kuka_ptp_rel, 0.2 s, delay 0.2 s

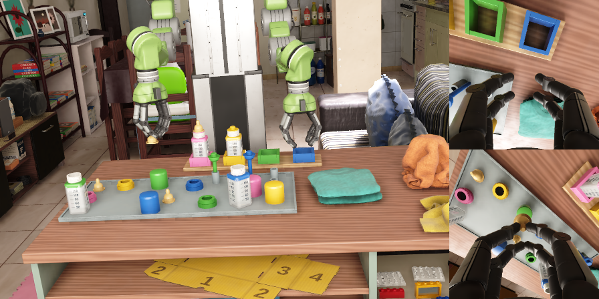R joints -1 2 65 39 131 133 5, 565 -193 176, 1 0 -100, -60 80 -1, 6, tips 19 -12 146, 18 10 146, -18 6 145, -18 -5 145. L joints 4 -13 61 54 45 -127 -41, 498 226 100, 0 0 -100, -14 99 0, 34, tips 18 25 146, 18 -25 146, -18 -25 146, -18 25 146. Torso joints 773. Base. Camera 2100 87 594, -95 -5 -30, -3 100 -8

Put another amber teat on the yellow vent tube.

R: PTP_REL {A1 -6.66, A2 -6.13, A3 2.37, A4 5.03, A5 -1.74, A6 2.38, A7 5.21}
R: GRIP(0.0)
L: PTP_REL {A1 0.04, A2 0.05, A3 -0.09, A4 -0.03, A5 -0.05, A6 0.09, A7 -0.09}
L: GRIP(34.1)
